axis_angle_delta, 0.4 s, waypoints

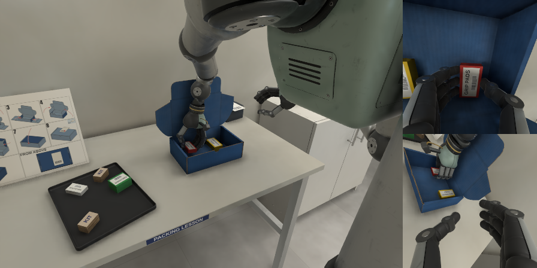R 504 -227 205, 73 50 -47, 67 -40 62, 37, tips 0 -28 145, 23 26 147, 0 26 147, -23 27 146. L 591 54 47, 0 21 -98, 1 98 21, 35, tips 0 27 145, 23 -26 147, 0 -26 146, -23 -25 147. Base. Camera -189 439 577, 76 -43 -48, -48 -88 2

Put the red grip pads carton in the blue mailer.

right position: -0.1 -0.2 0.0; rotation: -0.67 0.68 0.29 0.4; thumb: 0.0 0.0 0.0; index: 0.0 0.0 0.0; middle: 0.0 0.0 0.0; ring: 0.0 0.0 0.0
left position: 0.1 0.2 -1.6; rotation: -0.06 -0.97 -0.22 0.4; gripper: 3.7; thumb: 0.0 0.1 0.0; index: 0.0 -0.1 0.0; middle: 0.0 -0.1 0.0; ring: 0.0 -0.1 0.0
base: 0.0 0.0 0.0
